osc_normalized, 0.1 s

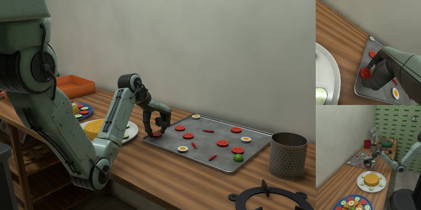R 653 5 30, 0 0 -100, 91 -41 0, 23, tips 19 26 148, 20 85 150, 8 53 83, -13 49 74. Base. Camera -354 -586 547, 82 47 -33, 49 -87 -4

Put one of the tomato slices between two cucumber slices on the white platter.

[-0.001, 0.053, 0.070, 0.000, -0.001, -0.014, 0.85, 0.000, 0.000, 0.000, 0.000, 0.000, 0.000, 0.000, 0.000, 0.000, 0.000, 0.000, 0.000, 0.000, 0.000, 0.000]
